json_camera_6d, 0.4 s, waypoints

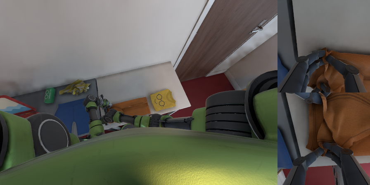R -262 251 945, -2 32 95, 97 -24 10, 0, tips 0 -6 145, 12 7 147, -12 7 145. L -293 140 990, 1 41 91, 97 -24 10, 0, tips 0 12 143, 12 -3 146, -12 0 145. Base. Camera 990, 0 -37 -93
{"right": {"position": [-0.262, 0.251, 0.945], "rotation": [-0.257, -0.917, 0.305, 0.966, -0.238, 0.098], "gripper": 0.000, "thumb": [0.000, -0.006, 0.145], "index": [0.012, 0.007, 0.147], "middle": [-0.012, 0.007, 0.145]}, "left": {"position": [-0.293, 0.140, 0.990], "rotation": [-0.261, -0.879, 0.400, 0.965, -0.241, 0.099], "gripper": 0.000, "thumb": [0.000, 0.012, 0.143], "index": [0.012, -0.003, 0.146], "middle": [-0.012, 0.000, 0.145]}, "base": [0.000, 0.000, 0.000]}

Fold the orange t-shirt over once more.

{"right": {"position": [-0.257, 0.245, 0.933], "rotation": [-0.257, -0.916, 0.308, 0.966, -0.239, 0.096], "gripper": 0.000, "thumb": [0.000, 0.026, 0.122], "index": [0.012, -0.022, 0.130], "middle": [-0.012, -0.017, 0.132]}, "left": {"position": [-0.289, 0.134, 0.977], "rotation": [-0.260, -0.878, 0.402, 0.965, -0.241, 0.100], "gripper": 0.000, "thumb": [0.000, -0.018, 0.125], "index": [0.012, 0.022, 0.130], "middle": [-0.012, 0.023, 0.130]}, "base": [0.000, 0.000, 0.000]}
